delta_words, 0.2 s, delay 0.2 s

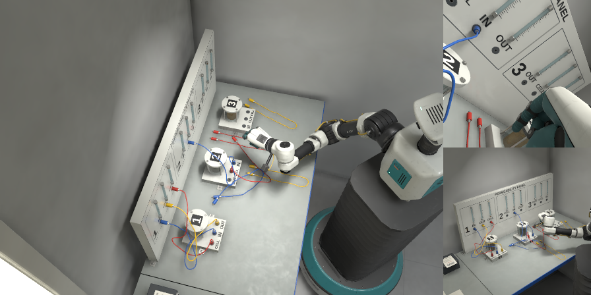R 99 1602 1043, -28 83 48, -74 -51 44, 12, tips 15 28 124, 15 66 125, 6 43 74, -10 40 66, -21 39 60. Base. Camera 1762, -1 85 53, 100 1 0

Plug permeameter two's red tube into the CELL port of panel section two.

R left 8 down 24 away 33 tipaway 16 ccw 19 tipright 12 open 1t500500500i500500500m500500499r500500499l500500500 B500500500
